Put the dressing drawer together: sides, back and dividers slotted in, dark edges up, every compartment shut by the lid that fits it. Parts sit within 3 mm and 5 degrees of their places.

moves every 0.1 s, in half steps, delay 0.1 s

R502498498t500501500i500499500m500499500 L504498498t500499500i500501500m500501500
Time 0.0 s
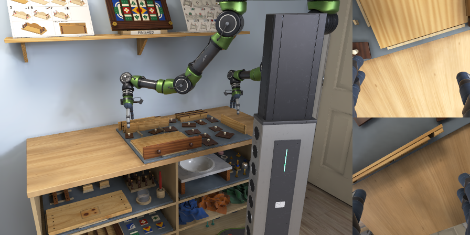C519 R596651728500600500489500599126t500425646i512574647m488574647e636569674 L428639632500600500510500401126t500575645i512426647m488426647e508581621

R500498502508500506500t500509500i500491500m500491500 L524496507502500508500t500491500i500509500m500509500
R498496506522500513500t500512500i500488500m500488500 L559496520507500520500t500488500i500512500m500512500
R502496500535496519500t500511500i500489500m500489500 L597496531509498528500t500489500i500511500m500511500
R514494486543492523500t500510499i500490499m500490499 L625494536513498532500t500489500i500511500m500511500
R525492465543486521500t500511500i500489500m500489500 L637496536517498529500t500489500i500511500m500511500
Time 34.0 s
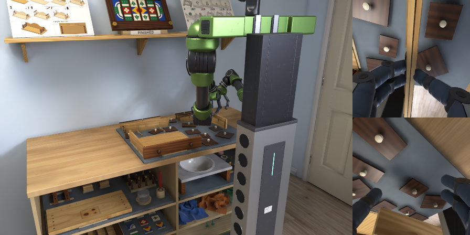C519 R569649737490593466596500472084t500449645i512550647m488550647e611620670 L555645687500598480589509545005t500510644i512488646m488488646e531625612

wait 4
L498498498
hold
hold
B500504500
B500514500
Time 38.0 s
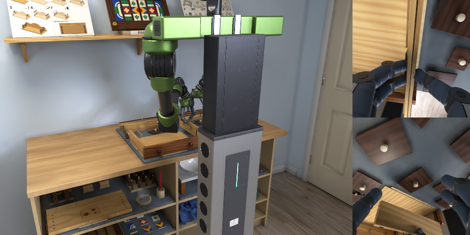C519 R526649713490593466596500472084t500449645i512550647m488550647e568620646 L511654665500598481589509545005t500511644i512488646m488488646e487626587

L498566496
L498554498t500475486i500529483
L498540498t500480491i500522488m500522489
L500522498t500493497i500508497m500508497
Lt500501500i500499500m500499500
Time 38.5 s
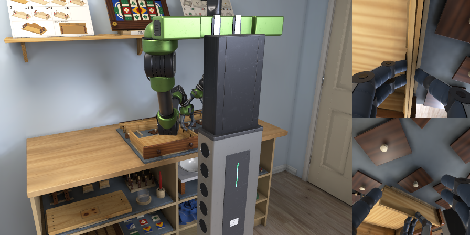C519 R526649713490593466596500472084t500449645i512550647m488550647e568620646 L511663665500598481589509545006t500511644i512488646m488488646e487627584

Lt500502500i500498500m500498500
Lt500503500i500497500m500497500
Lt500504500i500496500m500496500
Lt500507500i500494500m500494500
Lt500506501i500494500
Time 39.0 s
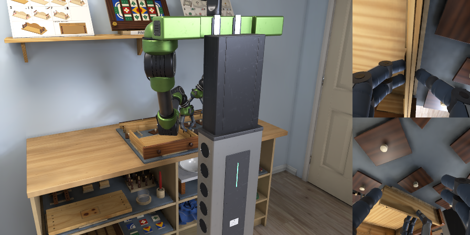C519 R526649714490593466596500472084t500449645i512550647m488550647e568620646 L511663665500598481589509545019t500518645i512482646m488482646e487627584

Li500497500
hold
hold
Lt500501500
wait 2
L498492498
L498470496
L494448494502500500500
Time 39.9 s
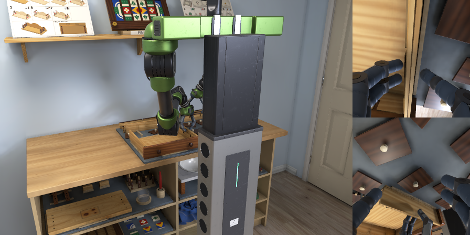C519 R526649713490593466596500472084t500449645i512550647m488550647e568620646 L511662665500598481589509545024t500521645i512480646m488480647e487627584

L488444490
L475456485504500502500
L447472470510500506500
L414484453516500509500
L388488438520500511500
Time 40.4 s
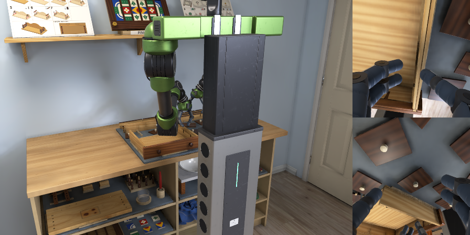C519 R526649714490593466596500472084t500449645i512550647m488550647e568620646 L502654660497599488589508545024t500521645i512480646m488480647e485629580

L376492430522500511500
L372492426522500513500
L372492428522498513500
L372492428522498513500
L372492428522500513500
